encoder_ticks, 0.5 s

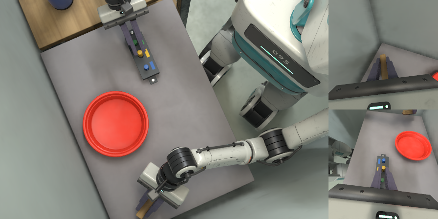R joints 30 115 -57 129 138 -38 -73, 315 -314 60, 26 56 -78, 89 -46 -3, 13. L joints 45 -12 -33 77 -12 -89 39, 653 13 60, 67 8 -74, 11 -99 0, 21. Torso joints 293. Base. Camera 474 -67 1268, -6 -6 -100, -66 75 0
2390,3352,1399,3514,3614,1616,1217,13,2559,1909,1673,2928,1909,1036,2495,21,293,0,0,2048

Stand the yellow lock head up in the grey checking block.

2381,3340,1395,3513,3601,1629,1221,0,2559,1909,1673,2929,1909,1035,2495,0,293,0,0,2048
